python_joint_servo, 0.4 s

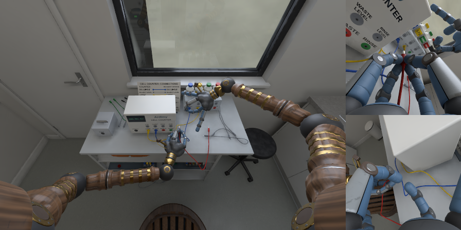R joints 49 71 -97 85 120 -61 93, 704 -95 1067, -11 76 -65, 27 -60 -75, 13, tips 0 -17 163, 146 0 157, 0 16 163, -146 0 158. L joints 54 38 -133 106 -60 -63 -71, 612 -43 961, 95 -27 -13, 17 15 97, 9, tips 0 16 179, 15 0 179, 1 -13 178, -14 0 179. Torso joints 502. Base. Head 0 50. Camera 114 -2 1741, 64 0 -77, 0 -100 0
right.servo_j([0.849, 1.239, -1.700, 1.478, 2.096, -1.069, 1.628])
right.gripper.move(0.013)
right.move_thumb(0.000, -0.017, 0.163)
right.move_index(0.146, 0.000, 0.157)
right.move_middle(0.000, 0.016, 0.163)
right.move_ring(-0.146, 0.000, 0.158)
left.servo_j([0.946, 0.655, -2.315, 1.856, -1.045, -1.106, -1.246])
left.gripper.move(0.009)
left.move_thumb(0.000, 0.016, 0.179)
left.move_index(0.015, 0.000, 0.179)
left.move_middle(0.001, -0.013, 0.178)
left.move_ring(-0.014, 0.000, 0.179)
torso.move(0.502)
base.move(0.000, 0.000, 0.000)
head.move(0.001, 0.874)

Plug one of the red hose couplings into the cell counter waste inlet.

right.servo_j([0.690, 1.465, -1.778, 1.581, 1.953, -0.988, 1.915])
right.move_middle(0.000, 0.017, 0.163)
right.move_ring(-0.146, 0.000, 0.157)
left.servo_j([0.944, 0.735, -2.324, 1.943, -0.859, -1.215, -1.585])
left.gripper.move(0.000)
left.move_thumb(0.000, 0.007, 0.174)
left.move_index(0.001, 0.000, 0.171)
left.move_middle(0.000, 0.000, 0.170)
left.move_ring(0.001, 0.000, 0.170)
